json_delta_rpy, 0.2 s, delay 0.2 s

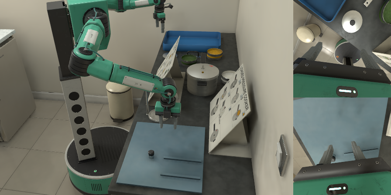R 280 -729 980, 0 0 -100, 89 -46 0, 52. L 562 229 1075, 0 0 -100, 0 -100 0, 110. Base. Camera -87 -1772 1877, 21 81 -55, 96 -28 -5

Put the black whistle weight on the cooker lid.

{"right": {"position": {"x": -34.0, "y": -21.4, "z": -10.4}}}
